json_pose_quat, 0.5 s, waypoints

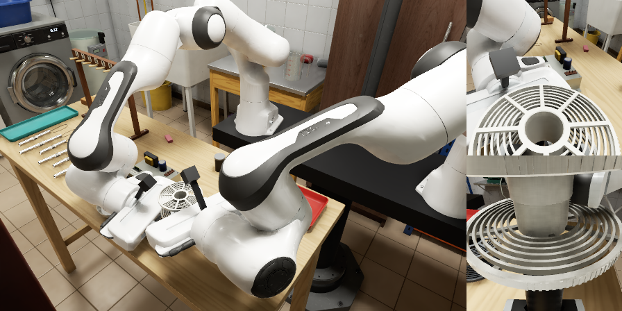R 702 -150 64, -22 96 -17, 97 23 0, 24. L 698 -102 143, -28 -92 -28, -96 29 0, 32. Camera 1016 263 614, -65 -49 -58, -61 80 0
{"right": {"position": [0.702, -0.150, 0.064], "rotation": [0.503, -0.477, -0.599, -0.399], "gripper": 0.024}, "left": {"position": [0.698, -0.102, 0.143], "rotation": [0.482, 0.477, -0.643, 0.356], "gripper": 0.032}}

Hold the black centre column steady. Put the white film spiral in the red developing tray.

{"right": {"position": [0.702, -0.150, 0.065], "rotation": [0.503, -0.478, -0.599, -0.399], "gripper": 0.016}, "left": {"position": [0.545, 0.000, 0.135], "rotation": [0.395, 0.570, -0.634, 0.342], "gripper": 0.024}}
